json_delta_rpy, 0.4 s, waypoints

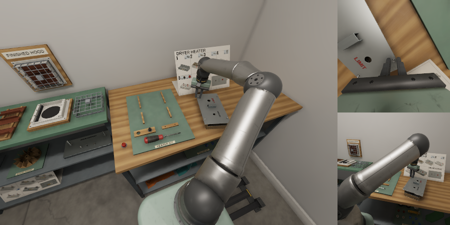R 564 -299 65, 0 0 -100, 63 78 0, 17. Camera 7 122 642, 63 -24 -74, -35 -94 0

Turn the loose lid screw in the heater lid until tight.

{"arm": {"position": {"x": 0.2, "y": 0.3, "z": -0.3}, "rotation": {"roll": 0.0, "pitch": -0.1, "yaw": -28.8}, "grip": 0.04}}
